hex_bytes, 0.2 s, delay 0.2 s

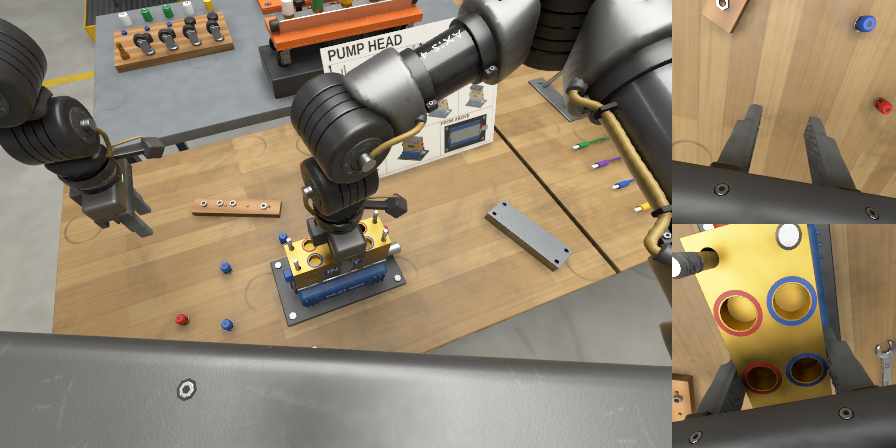R 3 508 235, 0 100 0, 34 0 -94, 58. L -341 480 283, 0 100 0, 35 0 -94, 39. Base. Head 3 60. Camera 620, 0 87 50, 100 0 0

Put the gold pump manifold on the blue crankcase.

8047FF8368168088035F8800800800800800800A77800800800800800
